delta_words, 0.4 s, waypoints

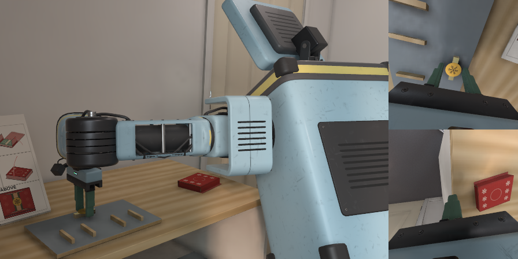R 164 386 1412, -14 97 -20, -55 -24 -80, 0. L -285 419 992, 0 100 0, -70 0 72, 44. Base. Camera 450, 1 18 98, 100 -4 0

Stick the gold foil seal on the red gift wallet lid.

R right 0 tipnear 1 open 1 L left 1 down 1 tipaway 0 close 11 B500500500
